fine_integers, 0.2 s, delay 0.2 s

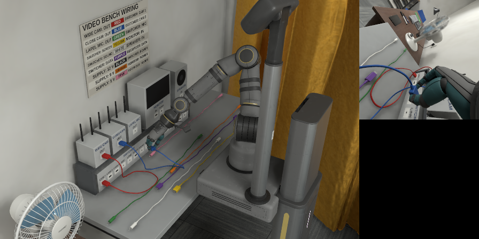R 417 125 163, 33 -3 -94, 27 96 6, 8, tips 12 23 105, 14 51 105, 5 38 53. Base. Camera -454 1285 1174, 46 -72 -52, -84 -54 0
41712,12545,16274,3948,27765,183,828,1244,2349,10460,1395,5055,10550,504,3819,5280,0,0,0

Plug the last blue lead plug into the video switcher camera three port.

43451,19419,12779,1444,27272,884,0,1432,4772,9445,1711,2740,9434,500,3827,5282,-1,18,0
